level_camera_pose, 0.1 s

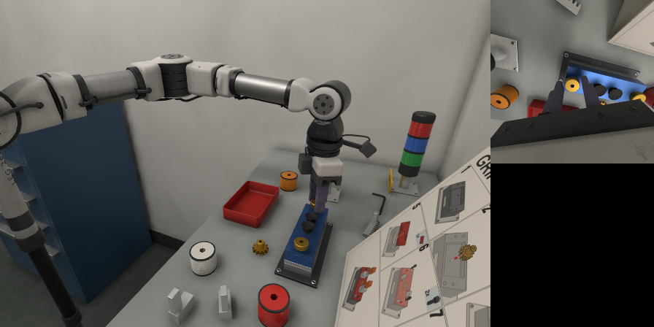R 152 333 483, 0 100 0, 4 0 -100, 33. Base. Camera 409, -1 44 90, 100 2 0
R538583371500600500504500400033 B500500500

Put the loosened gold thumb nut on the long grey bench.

R538583371500600500457500410033
